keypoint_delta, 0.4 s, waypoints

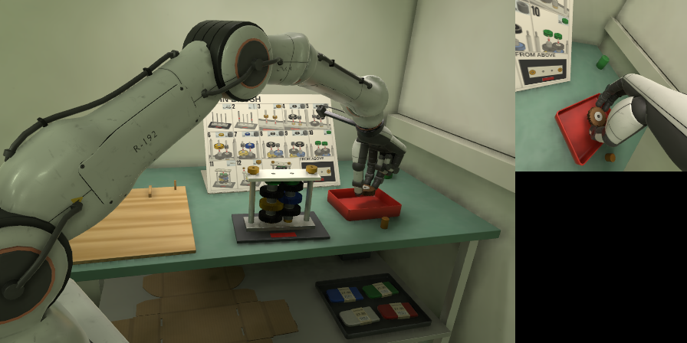R 313 388 942, 0 100 1, 68 0 73, 50, tips 21 31 176, 34 103 178, 9 102 178, -14 61 79, -31 59 72. Base. Camera 459, 2 36 93, 100 -5 0

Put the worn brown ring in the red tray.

R500516501511500511490500489t500513498i499495499m500493498r500500500l501500500 B500500500
